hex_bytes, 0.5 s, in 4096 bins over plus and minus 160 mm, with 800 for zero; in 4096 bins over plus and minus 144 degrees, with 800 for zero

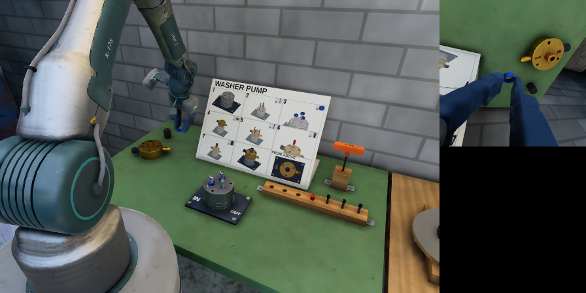R -158 476 931, -15 94 31, -86 -28 42, 17. Base. Camera 601, -1 52 85, 100 2 0

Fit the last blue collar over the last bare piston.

AF53C95927CD806730D8D800800800
